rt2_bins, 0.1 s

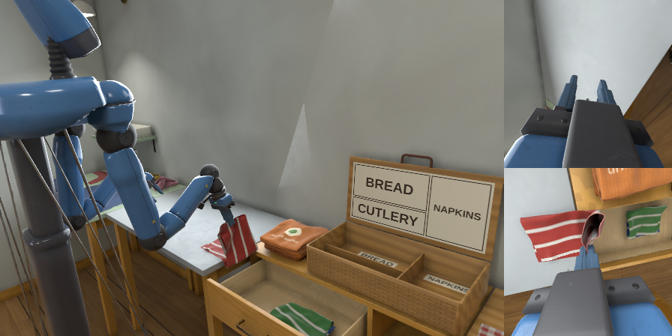R 483 -212 951, 24 -14 -96, 0 -99 15, 3. L 426 267 980, 56 0 -83, -83 0 -56, 40. Base. Camera -356 -1269 1547, 66 71 -27, 72 -69 -7

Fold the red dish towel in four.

0 129 137 128 118 127 128 254 128 128 128 128 128 128 147 128 128 128
